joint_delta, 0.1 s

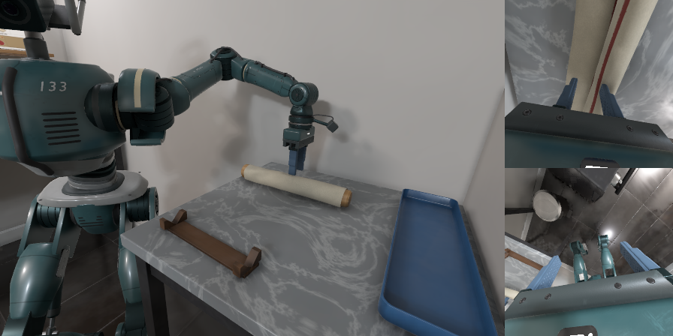R joints 137 18 -104 82 -47 98 -118, 413 -55 288, 0 0 -100, 0 -100 0, 110. L joints 61 145 -82 109 110 -73 7, 60 611 60, 0 0 -100, 70 -72 0, 42. Torso joints 250. Base. Camera 691 342 294, -92 20 -33, 20 98 3

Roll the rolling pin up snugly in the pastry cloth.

R500498500498500501500500 L509493474464492504465500 B500500500
